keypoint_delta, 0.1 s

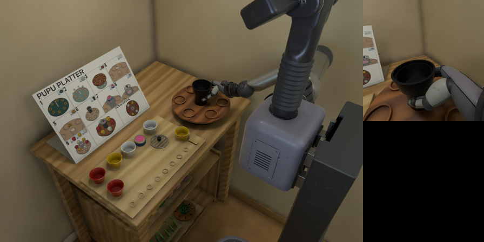R 92 886 1120, -81 57 -10, -14 -3 99, 51, tips 14 7 105, 20 70 105, 4 70 105, -8 37 46. Base. Camera 975, 0 68 73, 100 0 0

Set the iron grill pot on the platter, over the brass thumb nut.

R501502499500501495498501504t499498500i500502500m500502500r500500500 B500500500
